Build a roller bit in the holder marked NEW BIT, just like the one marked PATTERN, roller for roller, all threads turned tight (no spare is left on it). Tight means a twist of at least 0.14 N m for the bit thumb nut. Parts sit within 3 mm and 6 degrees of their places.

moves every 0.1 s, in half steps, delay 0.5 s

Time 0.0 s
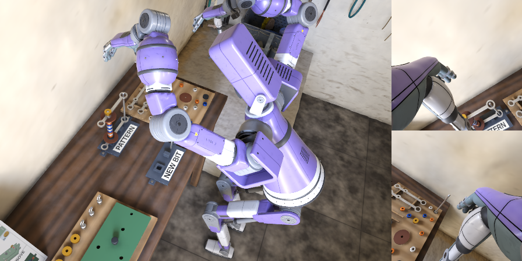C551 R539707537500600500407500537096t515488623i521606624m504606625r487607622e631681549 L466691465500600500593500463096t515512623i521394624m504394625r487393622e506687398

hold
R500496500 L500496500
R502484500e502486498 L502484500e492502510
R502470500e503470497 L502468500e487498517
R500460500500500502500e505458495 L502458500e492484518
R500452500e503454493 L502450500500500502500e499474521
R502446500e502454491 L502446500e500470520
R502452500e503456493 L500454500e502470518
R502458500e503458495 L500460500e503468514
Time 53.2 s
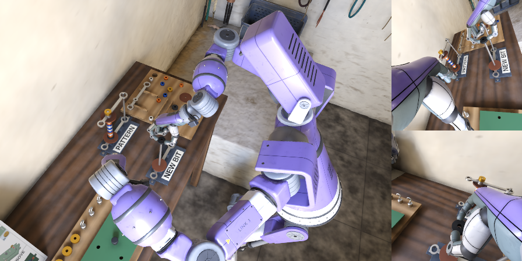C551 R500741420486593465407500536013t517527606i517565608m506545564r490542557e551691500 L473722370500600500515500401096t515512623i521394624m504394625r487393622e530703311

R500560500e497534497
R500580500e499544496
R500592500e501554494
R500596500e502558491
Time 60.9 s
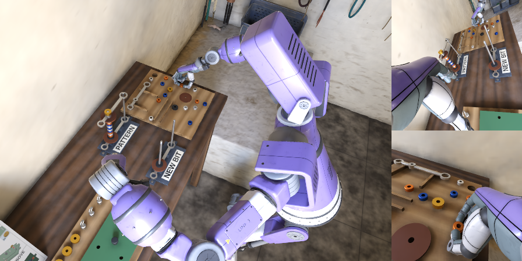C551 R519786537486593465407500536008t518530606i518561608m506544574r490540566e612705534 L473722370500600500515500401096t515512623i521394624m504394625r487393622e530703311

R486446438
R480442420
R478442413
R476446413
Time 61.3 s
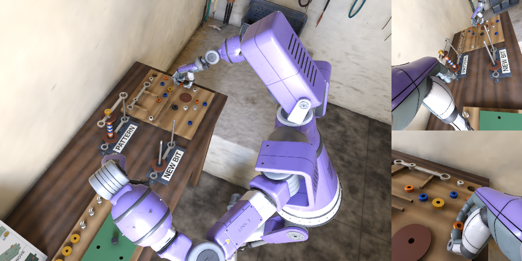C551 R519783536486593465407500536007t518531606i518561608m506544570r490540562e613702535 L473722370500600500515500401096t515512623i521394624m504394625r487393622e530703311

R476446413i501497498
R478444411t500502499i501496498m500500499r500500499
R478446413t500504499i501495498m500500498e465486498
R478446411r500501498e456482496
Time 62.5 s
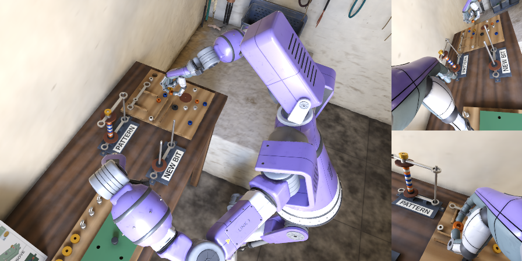C551 R505747483486593465407500537007t518531607i518561608m507545565r490542558e596692532 L473722370500600500515500401096t515512623i521394624m504394625r487393622e530703311

R505492394e423494450
R507500394e421498440
R506504396e424500435
R501508402e429502430
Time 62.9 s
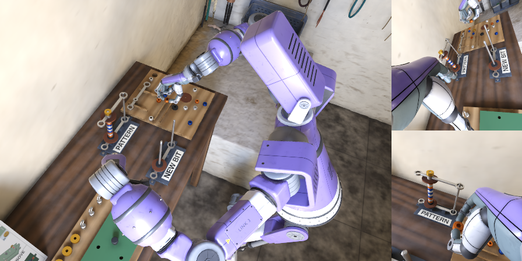C551 R502738462486593465407500537007t518531607i518561608m507545565r490542558e580688526 L473722370500600500515500401096t515512623i521394624m504394625r487393622e530703311

R491508414e440504433
R488510437e458506448
R488510457t500502498i501495497e471506461
R493504479t500501499i501496498m500499501
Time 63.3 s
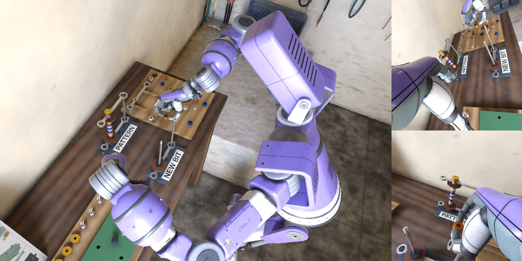C551 R503737439486593465407500537007t518531607i518561608m507545565r490542558e562687513 L473722370500600500515500401096t515512623i521394624m504394625r487393622e530703311

Rm500499502r500499501
Rr500499502
hold
hold
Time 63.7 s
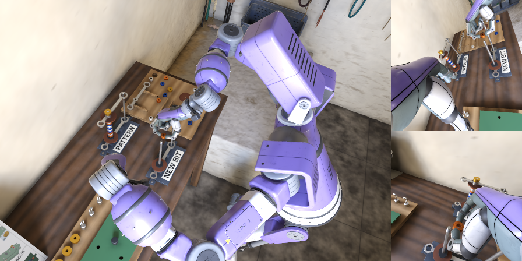C551 R501739422487593465407500536007t518531607i518561608m507545565r490542558e552688501 L473722370500600500515500401096t515512623i521394624m504394625r487393622e530703311

R498500502
R498502502
R498504502
R498506502
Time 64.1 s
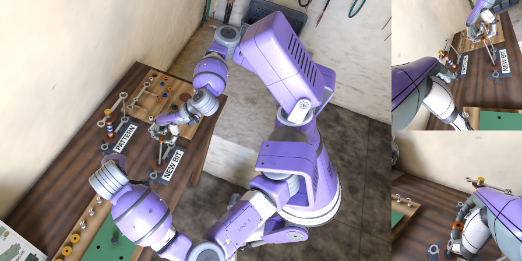C551 R501739420486593465407500536006t518531607i519561608m507544567r490541560e552688501 L473722370500600500515500401096t515512623i521394624m504394625r487393622e530703311

R500508500
R500510500
R500508500
hold
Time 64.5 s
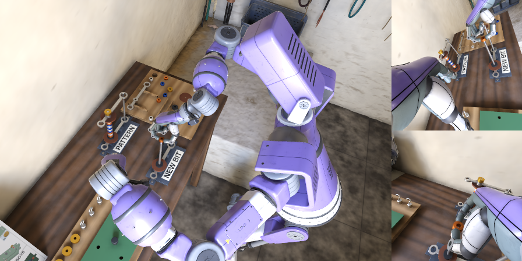C551 R500740421486593465407500536006t518531607i519561608m507544567r490541560e552688501 L473722370500600500515500401096t515512623i521394624m504394625r487393622e530703311

hold
hold
R500516500
R500536500
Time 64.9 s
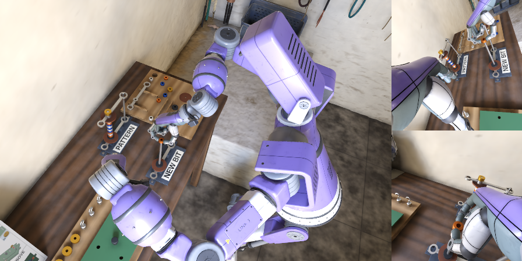C551 R500741421486593465407500536006t518531607i519561608m507544567r490541560e552689501 L473722370500600500515500401096t515512623i521394624m504394625r487393622e530703311

R500558500
R500574500e499542494
R500588500e498548492
R500592500e500554492
R502590500e502556491
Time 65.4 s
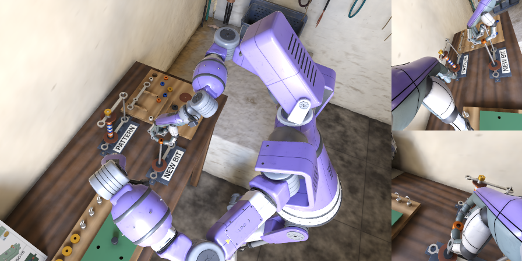C551 R500744421486593465407500536006t518531607i519561608m507544567r490541560e552692501 L473722370500600500515500401096t515512623i521394624m504394625r487393622e530703311

R500574500e504548491
R500558500e505536493
R500538500e503524495
R500518500e502512498
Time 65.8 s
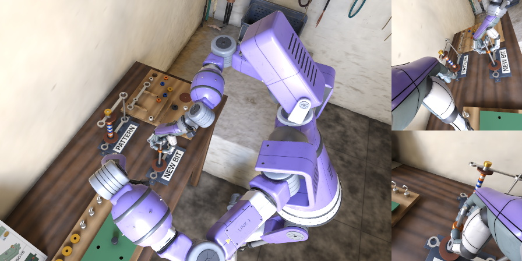C551 R500761421487593465407500536006t518531607i519561608m507544567r490541560e551703499 L473722370500600500515500401096t515512623i521394624m504394625r487393622e530703311

Re500504500
hold
hold
Rt500501500i500498499
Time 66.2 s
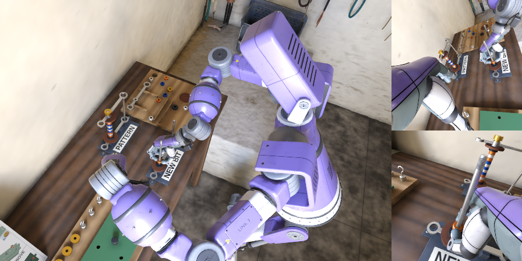C551 R500776421486593465407500536006t518531607i519560608m507544567r490541560e552711498 L473722370500600500515500401096t515512623i521394624m504394625r487393622e530703311

R500498500t500499500i500499500
R500496500i500501500
R500492500t500498500i500502500
R500476500t500498500i500503500
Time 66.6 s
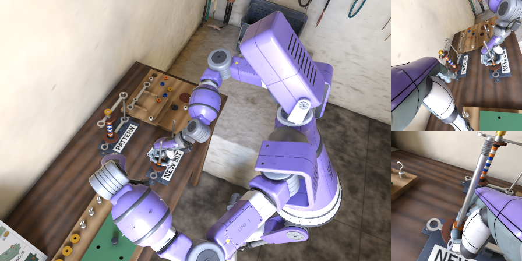C551 R500777421486593465407500536006t518531607i519560608m507544567r490541560e552711498 L473722370500600500515500401096t515512623i521394624m504394625r487393622e530703311

R500456500t500497500
R500430500t499495500i499507499m500500503r500499502e496454509
R500408500t499497499m500500505r500499504e496438509
R500394500i499504499m500500505r500499505e498430509
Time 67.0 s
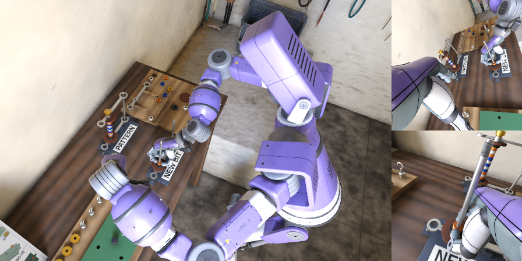C551 R500777421486593465407500536008t518530607i518562609m507544567r490541560e552711498 L473722370500600500515500401096t515512623i521394624m504394625r487393622e530703311

R500394500m500500504e500432508
R500394500r500500502e501434506
R503398505e508438510
R512424536e531452536
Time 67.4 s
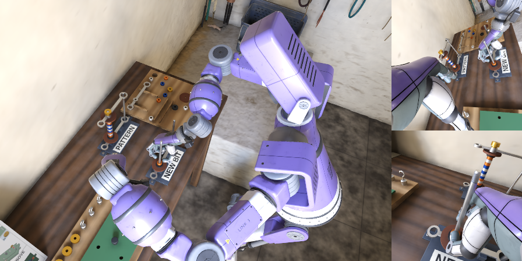C551 R500764421486593465407500536015t517525607i518567608m507544569r490541561e551702500 L473722370500600500515500401096t515512623i521394624m504394625r487393622e530703311

R522458571
R527484594m500500501
R531500604
R534504607e595506577
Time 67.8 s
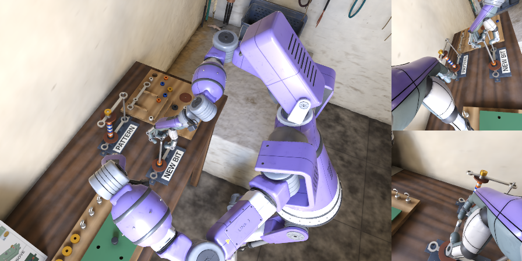C551 R500741421486593465407500536017t517525606i517569607m506544574r490540565e552687501 L473722370500600500515500401096t515512623i521394624m504394625r487393622e530703311

R534504605e604504573
R531504602e606508560
R532508606e612512551
R533518603e609516537
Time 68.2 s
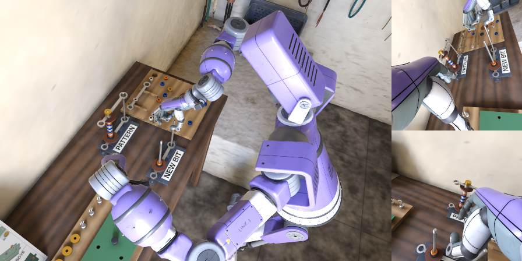C551 R505733437486593465407500536017t517525606i517569607m506544574r490540566e567685517 L473722370500600500515500401096t515512623i521394624m504394625r487393622e530703311

R533530601e607520529
R530542596e599524519
R526550590e587520511
R526558590
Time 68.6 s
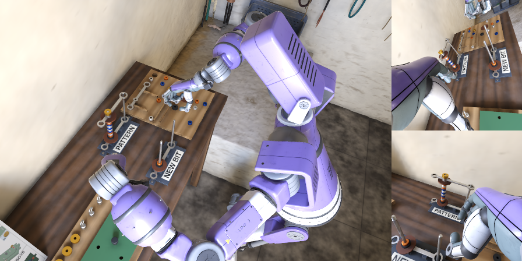C551 R513734460486593465407500536017t517525606i517569607m506544575r490540566e590687531 L473722370500600500515500401096t515512623i521394624m504394625r487393622e530703310

R527562586
R527560586
R527562586
R525562587
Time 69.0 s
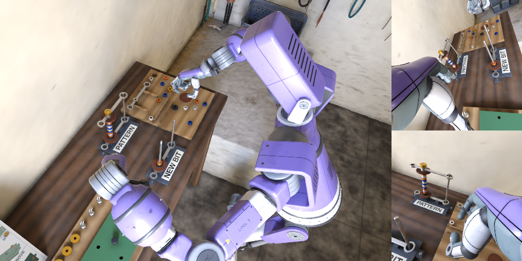C551 R520741482486593465407500536017t517525606i517569607m506544575r490540566e612692535 L473722370500600500515500401096t515512623i521394624m504394625r487393622e530703311

R525564587
R527562586
R527562584
R527560582
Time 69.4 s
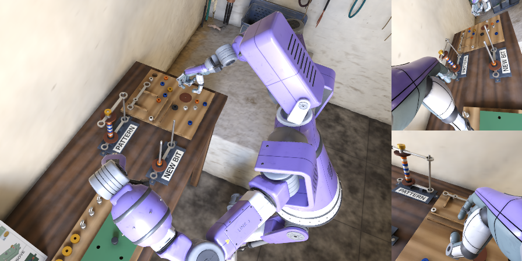C551 R526754501486593465407500536017t517525606i517569607m506544575r490540566e626695535 L473722370500600500515500401096t515512623i521394624m504394625r487393622e530703311

R523554575
R517542558
R511530541
R507514521
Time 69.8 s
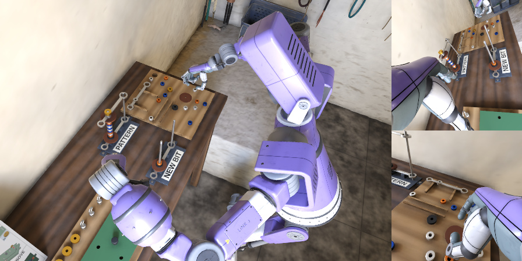C551 R532768520486593465407500536017t517525606i517569607m506544575r490540566e631697534 L473722370500600500515500401096t515512623i521394624m504394625r487393622e530703311

hold
hold
hold
hold
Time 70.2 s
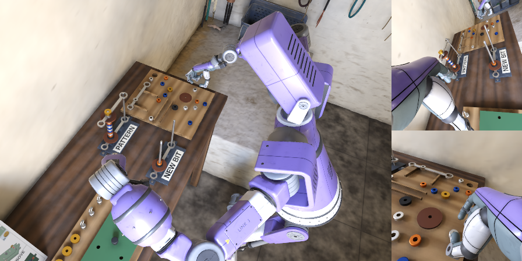C551 R536779534486593465407500537017t517525606i517569607m506544575r490540566e630699534 L473722370500600500515500401096t515512623i521394624m504394625r487393622e530703311

R495510487
R490520474
R492526475e480500502
R495526487
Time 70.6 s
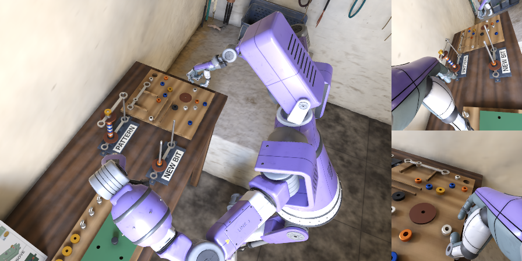C551 R537780536486593465407500536017t517525606i517569607m506544575r490540566e630699534 L473722370500600500515500401096t515512623i521394624m504394625r487393622e530703311

R497520495
R502514498
hold
hold
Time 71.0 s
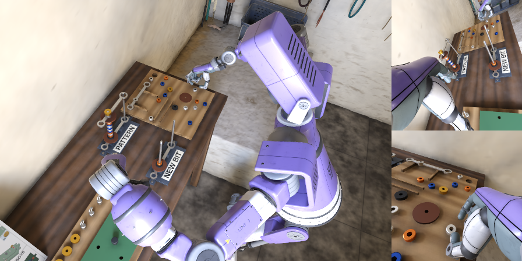C551 R536783532487593465407500536017t517525606i517569607m506544575r490540566e627699534 L473722370500600500515500401096t515512623i521394624m504394625r487393622e530703311

hold
Rt500505500i500495500
hold
Ri500495500
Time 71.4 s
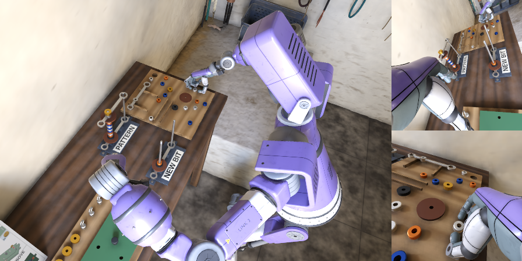C551 R535786531486593465407500536017t517525606i517569607m506544575r490540566e625700534 L473722370500600500515500401096t515512623i521394624m504394625r487393622e530703311

Ri500495500
Rt500501500i500495500
Rt500502500i500495500
Rt500499500i500499499m500500499
Rt501502499i501498498m500500497r500500498
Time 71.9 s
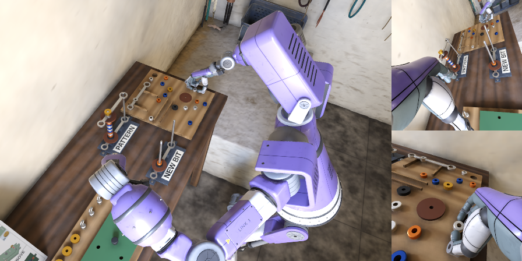C551 R535786531486593465407500536010t517529606i518565608m507544575r490540566e625700534 L473722370500600500515500401096t515512623i521394624m504394625r487393622e530703311

R500492500r500500497
R500472498t501504499i501496499m500500497r500500497
R492454481t500503499m500500497r500500497
R482444455m500500497r500500497
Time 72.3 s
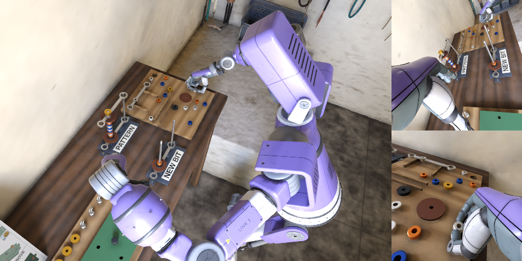C551 R535786531486593465407500536008t517529606i518561608m507544574r490540566e625700534 L473722370500600500515500401096t515512623i521394624m504394625r487393622e530703311

R473444432i500495498m500500497r500500497
R466444422m500500497r500501497
R465444418
R465446416m500500497
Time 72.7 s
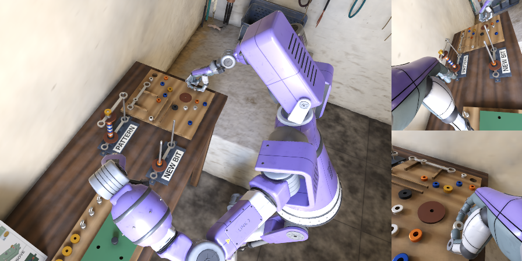C551 R535781529486593465407500536007t518531606i518561608m507544570r490540562e628698534 L473722370500600500515500401096t515512623i521394624m504394625r487393622e530703311

R465446416m500501498r500501499
R465446416e454490504
R467446415e445486502
R467448417e438488499
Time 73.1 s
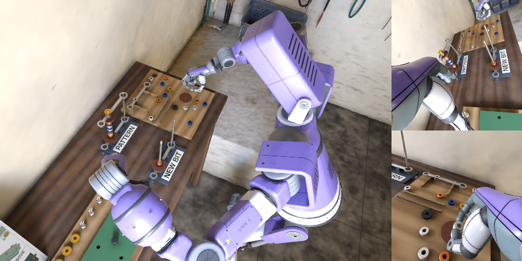C551 R528768513486593466407500536007t518531606i518561608m507544567r490541558e626697535 L473722370500600500515500401096t515512623i521394624m504394625r487393622e530703311

R465446416e432486497
R465446416e424482492
R467446415
R470454412
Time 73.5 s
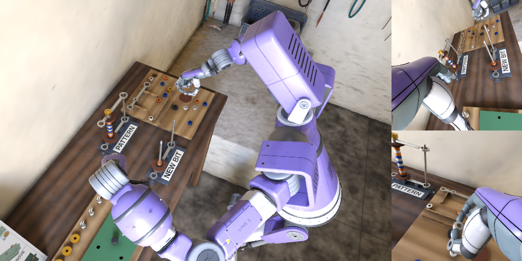C551 R520756495486593466407500537007t518531606i518561608m507545565r490542557e616695535 L473722370500600500515500401096t515512623i521394624m504394625r487393622e530703311

R472458410
R474466403e408480463
R477478399e406482455
R481490398e409488449
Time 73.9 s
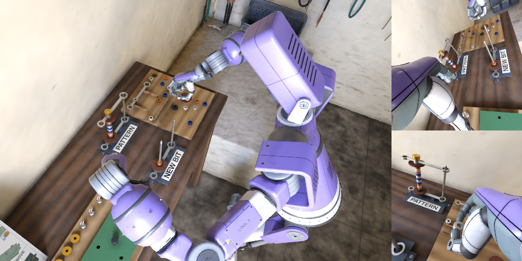C551 R513745476486593465407500537007t518531606i518561608m507545565r490542557e599692533 L473722370500600500515500401096t515512623i521394624m504394625r487393622e530703311

R485496397e411494440
R489500398e415498433
R488504400e420502428
R485508413e433506431
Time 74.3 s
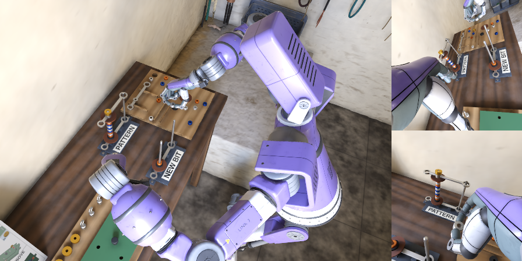C551 R507737455486593465407500536007t518531606i518561608m507545565r490542557e579688526 L473722370500600500515500401096t515512623i521394624m504394625r487393622e530703311

R484510428e450506441
R486510446e465506454
R490506472e482504475
R495504489
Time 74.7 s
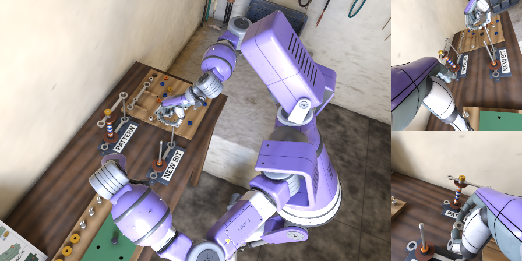C551 R504737433486593465407500537007t518531606i518561608m507545565r490542557e560687511 L473722370500600500515500401096t515512623i521394624m504394625r487393622e530703311

hold
hold
hold
R500504502
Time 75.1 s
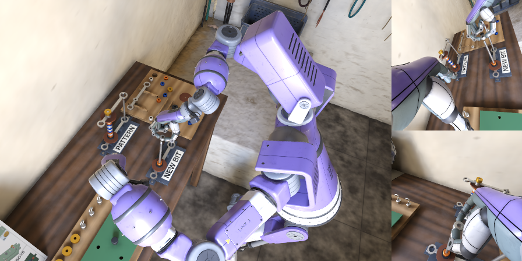C551 R501739421487593465407500536007t518531606i518561608m507545565r490542557e552688501 L473722370500600500515500401096t515512623i521394624m504394625r487393622e530703311

R500508502
R500510500
R498510500
R498506500
R500502500
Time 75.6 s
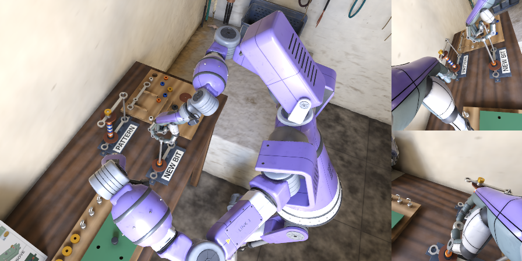C551 R500739421486593465407500536007t518531606i518561608m507545565r490542557e552688501 L473722370500600500515500401096t515512623i521394624m504394625r487393622e530703311

hold
hold
R500516500t499502498
R500534500
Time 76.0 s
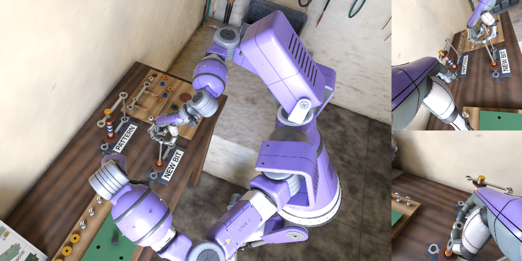C551 R500741421486593465407500536007t518531606i518561608m507545565r490542557e552690501 L473722370500600500515500401096t515512623i521394624m504394625r487393622e530703311

R500554500e497530497
R500570500e497538497
R500582500e499550494
R500584500e501552494
R500580500e503550493
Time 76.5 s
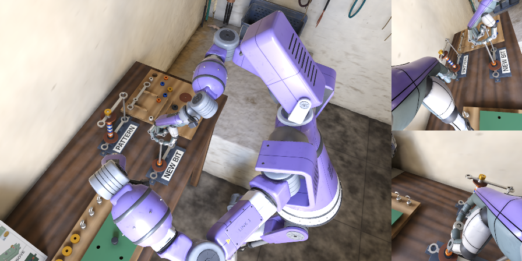C551 R500745421486593465407500536007t518531606i518561608m507545565r490542557e552692501 L473722370500600500515500401096t515512623i521394624m504394625r487393622e530703311

R500572500e505546493
R500554500e505534493
R500534502e503520495
R500520502
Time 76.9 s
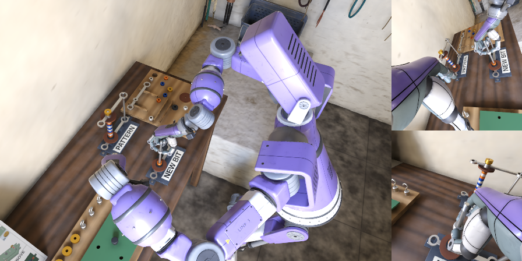C551 R500762421487593465407500536007t518531606i518561608m507545565r490542557e551702499 L473722370500600500515500401096t515512623i521394624m504394625r487393622e530703311

hold
R500500500
hold
Rt499502499i501496498
